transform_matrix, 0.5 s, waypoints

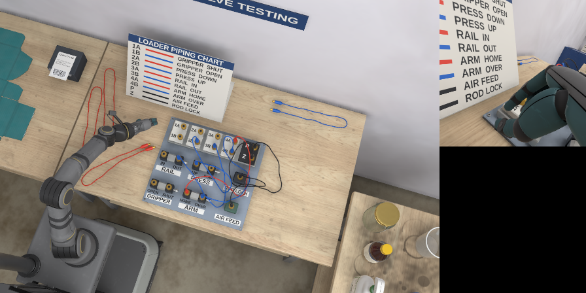R 604 -112 90, 54 -9 -83, 31 -90 30, 6, tips 13 26 104, 13 53 106, 5 36 62. Base. Camera 34 -540 1957, 28 7 -96, 30 -96 2
matrix: 0.780 0.310 0.544 0.604 0.420 -0.903 -0.087 -0.112 0.464 0.296 -0.835 0.090; gripper: 0.006; thumb: 0.013 0.026 0.104; index: 0.013 0.053 0.106; middle: 0.005 0.036 0.062
base: 0.000 0.000 0.000

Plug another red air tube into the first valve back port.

matrix: 0.538 -0.572 0.619 0.525 -0.332 -0.819 -0.468 -0.076 0.775 0.046 -0.631 0.081; thumb: 0.013 0.025 0.104; index: 0.013 0.052 0.106
base: 0.000 -0.001 0.000
